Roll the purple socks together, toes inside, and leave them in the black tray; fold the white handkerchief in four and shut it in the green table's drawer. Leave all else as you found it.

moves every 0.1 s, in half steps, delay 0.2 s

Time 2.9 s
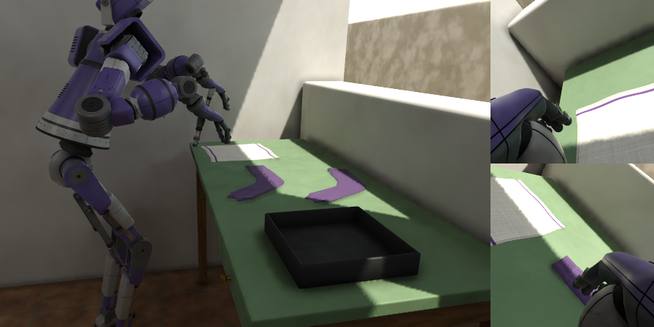C516 R469573578500600500581500559096t515488623i521606624m504606625r487607622e392543521 L468558683500600500419500441096t515512623i521394624m504394625r487393622e393524720

hold
Lm500502500
Li498500500m500519499r500511501
Li496500500m500544485r500542494
Li495500500m501555462r502563467
Lm502540457r503550448
Li498500500m502517470r502522456
Lm501504488r501502478
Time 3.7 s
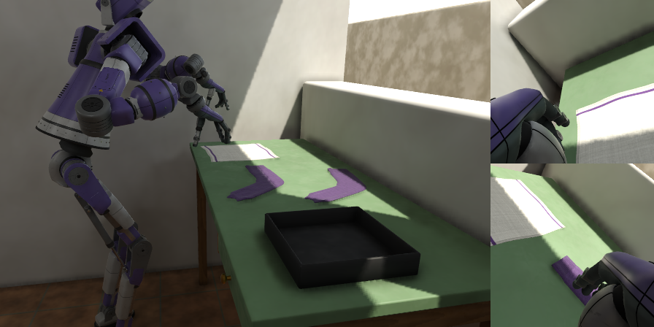C516 R469573578500600500581500559096t515488623i521606624m504606625r487607622e392543521 L468558683500600500419500441076t515512623i517395624m505448599r488450602e393524720

Lm500501494r500500492
Lm500500495
Lr500500498 B501499497
B504495489
B508489478
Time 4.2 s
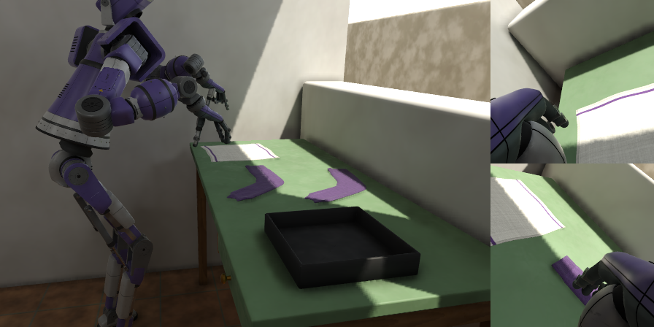C516 R469573578500600500581500558096t515488623i521606624m504606625r487607622e392543521 L468558683500600500419500441072t515512623i515394624m506457575r490460567e393524720

B512482467
B515477457
B518472447
B521468438
B523464433
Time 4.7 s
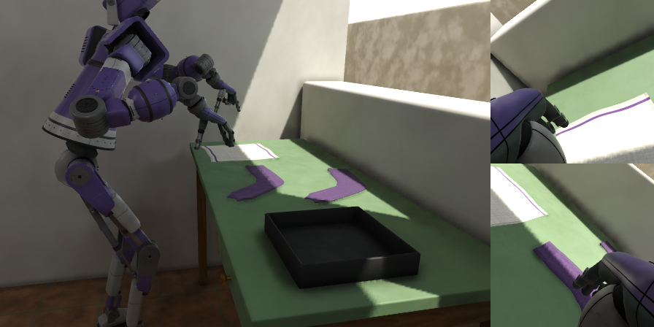C516 R474573564500600500587500550096t515488623i521606624m504606625r487607622e391543516 L484558668500600500413500450072t515512623i515394624m506456574r490460566e409524714

B524462428
B524460425
B525460423
B525460425
B524461427
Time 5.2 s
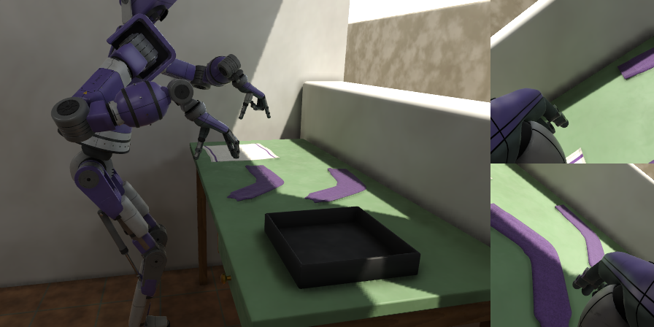C516 R477573528500600500596500526096t515488623i521606624m504606625r487607622e386543503 L513558627500600500404500474072t515512623i515394624m506456574r490460566e451524690

B522464431
B521466435
B519470443
B517475453
B513481462
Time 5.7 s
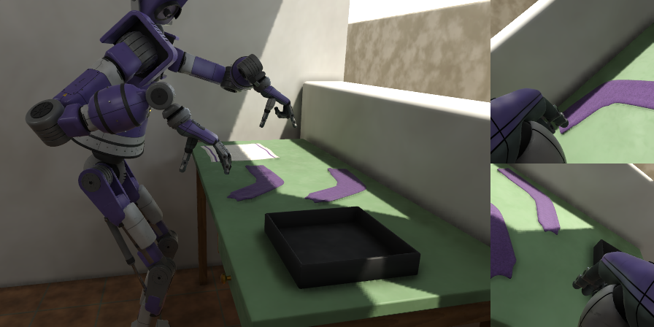C516 R471573490500600500600500500096t515488623i521606624m504606625r487607622e375543489 L532558576500600500400500500072t515512623i515394624m506456574r490460566e492524649

B509487473
B505492484
hold
hold
hold
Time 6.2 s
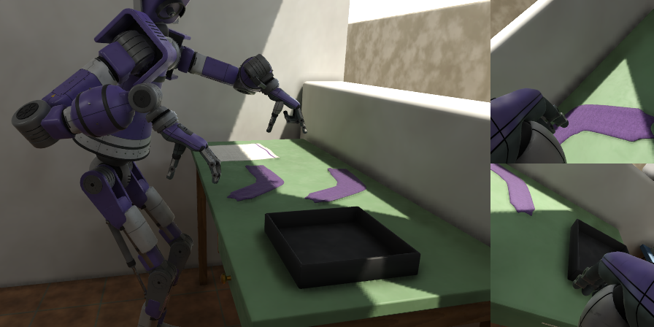C516 R467573478500600500600500491096t515488623i521606624m504606625r487607622e371543486 L535558558500600500400500509072t515512623i515394624m506456574r490460566e502524635

hold
hold
hold
R498510500e499500498 L500512500e490548489
R498528500501500502500e493496488 L498532500500500502500e476610473
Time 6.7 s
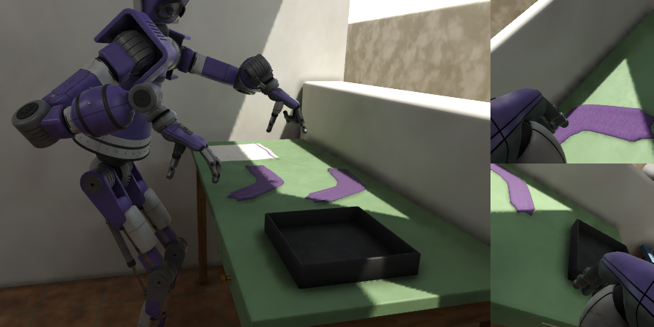C516 R467573479500600500600500491096t515488623i521606624m504606625r487607622e371543486 L535558559500600500400500509072t515512623i515394624m506456574r490460566e502524636

R496548499501500504500e494502484 L498546500e467646459
R494550499500500506500e497512489 L500536500e464636449
R494536499e499516498 Le462606447
Re500508500 L500500500501500496500e466564454
L502496500e481524477
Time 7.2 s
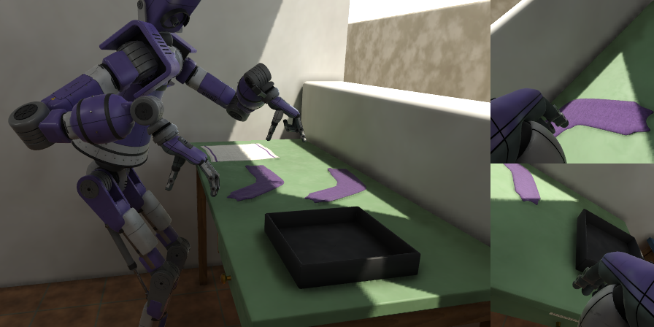C516 R466583479496600501600504491096t515488623i521606624m504606625r487607622e370544483 L534566559499600499400499509072t515512623i515394624m506456574r490460566e494554626

hold
hold
hold
R536500522500492500500t500505501i500495501m500495500r500495500 L530514528500498500500t500495501i500504501e512482540
R574502542500486500500t500510501i500490501m500489500r500489500 L564526556500494500500t500490502i500510502e517474569
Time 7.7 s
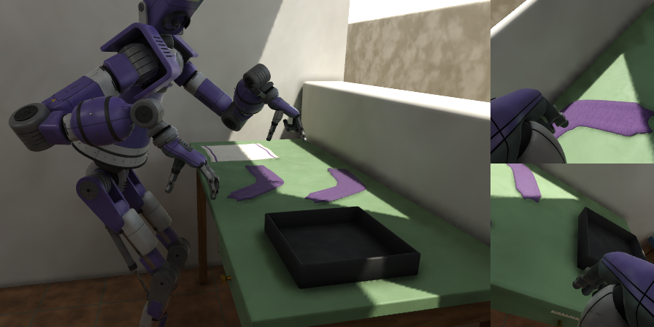C516 R466583479496600500600504491096t515488623i521606624m504606625r487607622e370544484 L535565559500600500400500509072t515512623i515394624m506456574r490460566e491557623

R596502552500482498500t500511501i500488501m500488500r500488500 L584532573500492500500t500489501i500511501e511480571
R596502552500482498500t500513500i500488500m500488500r500488500 L583534571499492498500t500487500i500513500e499492553
R594500553501482496500t500512500i500489500m500488500r500488500 L581532570499492498500t500490500i500511500
R594500553501482496500t500512500i500489500m500488500r500488500 L580532572500492498500t500489500i500512500
R592502553501484496500t500513500i500489500m500488500r500488500e616494460 L579532570500494498500t500488500i500512500
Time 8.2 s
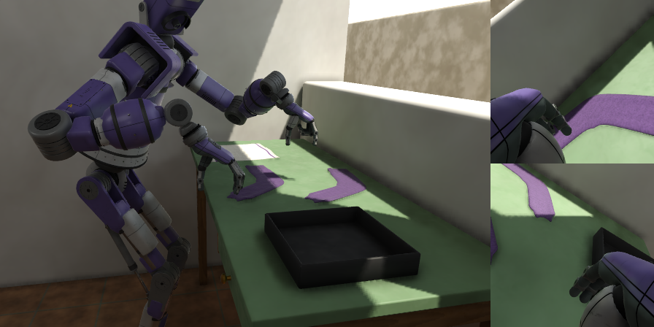C516 R487584491497600500600503506068t515505624i521588626m504589625r488589622e394546466 L553573575501600500400501503046t515496625i515412625m506456574r490460566e493553637

R592502551501482496500t500501500i500497500m500496500r500495500e616504476 L579532570499494496500t500489500i500510500
R592502551501482496500t500505500i500498500m500499500r500495500e612524498 L581532570499492498500t500492500i500505500
R592502551503482497500t499500500i500497500m500498500r500498500e607540519 L579532570500492498500t500498500i500503500
R594500553503482497500t500504500i500495500m500495500r500496500e605548535 L579530570501492496500t500498500
R595500556501482496500t500504500i500495500m500495500 L576530567t500498499i500505499
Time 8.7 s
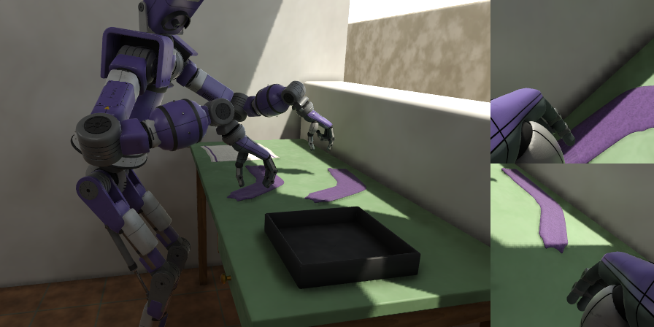C516 R508584502499600500598501519051t515514625i521580626m504580625r488578622e418547461 L572580591502600500400502497027t515482625i515425625m506456574r490460566e493551642

R595500556501482496500t501505499m500499499 L549520544499496498500t500499500i499500500
R594500553501482496500t501512498i500493499m500497499 L519506515
R594502553501482496500t500501500i500499500m500499500
R592502551501482496500i500502500
R594502553501482496500
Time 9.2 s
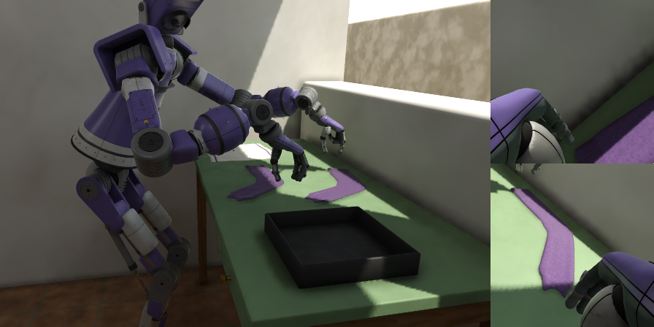C516 R533585516501600501594499535034t516524623i521571625m504575625r488575622e444557472 L584585603503600500400503493025t515481625i515426625m506456574r490460566e496548642

R588500550501484496500
R554500530
R522500512500496498500
hold
hold
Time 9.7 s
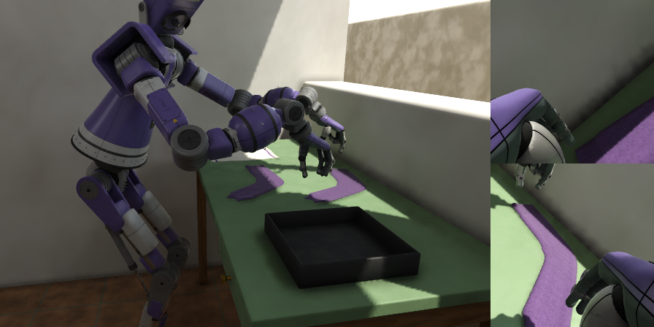C516 R552585527502600501589498546040t515520624i521575625m504574625r488575622e465557485 L584585602503600500400503493025t515481625i515425625m506456574r490460566e496548642

R513542512504502493500 L525540506501500504500
R527580523507502487500 L546578512500500506500
R523590522504500491500 L539588508
R513568512501500494500 L519572505
R503544505 L506548501
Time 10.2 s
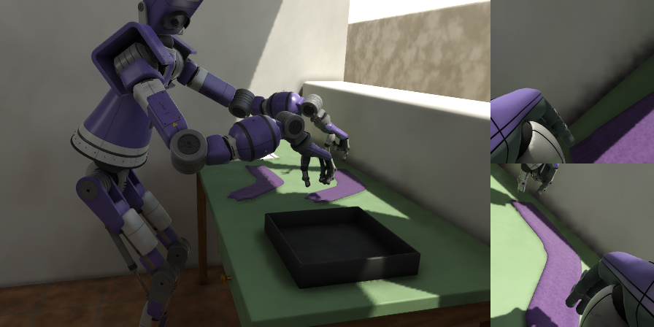C516 R555595530507600504589492546040t515520624i521575625m504574625r488575622e464560488 L590595604500600500400500493025t515481625i515425625m506456574r490460566e497547637

R500526502 L501530502500500500500
R500512500
L500506500
hold
hold
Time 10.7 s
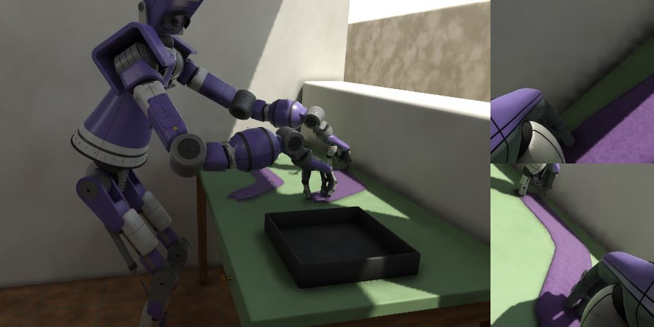C516 R556603531509600504588490546040t515520624i521575625m504574625r488575622e462564491 L591604604500600500400500494025t515481625i515425625m506456574r490460566e498547632

hold
Li501500500
L500502502
hold
Li500501500
Lt500499500
hold
hold
R500504500 L500506500
R500508500 L500510500i499501500
Lt499500499
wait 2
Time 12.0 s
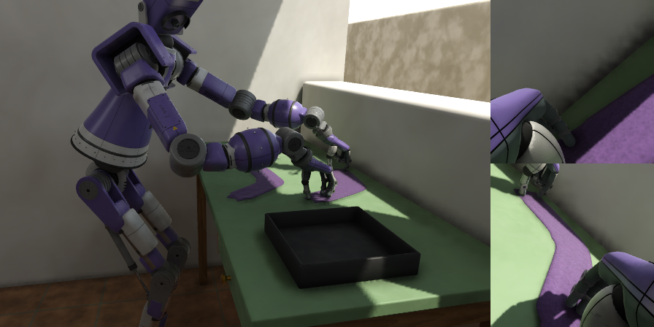C516 R556604531509600504588490546040t515520624i521575625m504574625r488575622e462564491 L591604604500600500400500494025t515481625i515426625m506456574r490460566e498547632

Lt500499500
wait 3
L500510502t501499500i501500500
R502506500t500502500i500497500m500498500r500497500 L500512502t501498500i501502500
Rt500504500m500499500r500494500 Lt501496500i501504500
R504508501t501510499i500495499m500498500 Lt501490499i501510499m500500497r500500498
R505508503t501516497i500493498m500496499r500496500 Lt501484497i502517496r500500497
R505508503t501513497i500494499 Lt501484497i502517496m500500497r500500497
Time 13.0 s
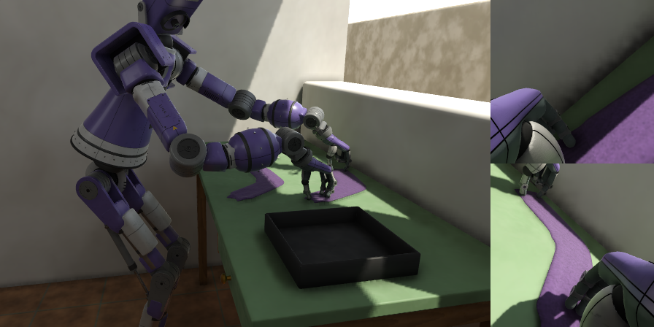C516 R556604531509600504588490546037t515520624i521572625m504573625r488571622e462564491 L591604604501600500400501494022t515479624i515427625m506457574r490460566e498547632

Rt501511497i500494499m500495499r500497500 Lt501488497i501512497m500500497r500500497
R504502501t501508498i500494499m500496499r500497500 Lt501492499i501507499m500500497r500500497
R504502501t500507499m500496500r500497500 Lt500494499i500505499m500500497r500500497
R506502501i500496500m500497500r500497500 Lt500494499i500506499m500500497r500500497
Rt500504500i500496500m500496500r500497500 Lt501493498i501507498m500500497r500499497
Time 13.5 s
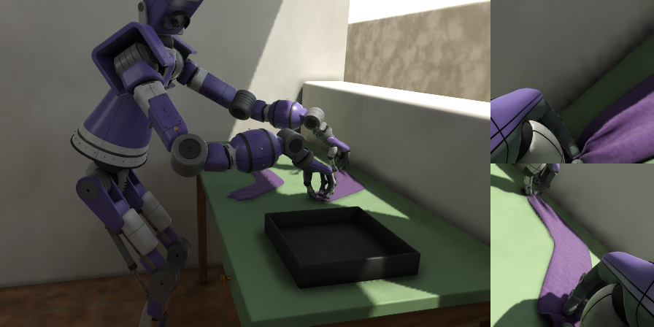C516 R557605531509600504588490546011t517539620i521562623m504567624r488566622e463564492 L591605604500600500400500493000t516462621i517445622m506457569r490460561e498547631

R503502503i500496500m500496500r500496500 Lt501492498m500500497
R503502503t500504499i500496499m500496500r500496500 L498508501t501491498i501508498m500500497r500499498
R503502503t500504499i500496499m500496500r500496500 Lm500499498r500499498
R504502501t500505498i500496499m500496499r500497500 Lt501491497i501509497
R506504501 Lt501489497i502510497m500499499r500499499
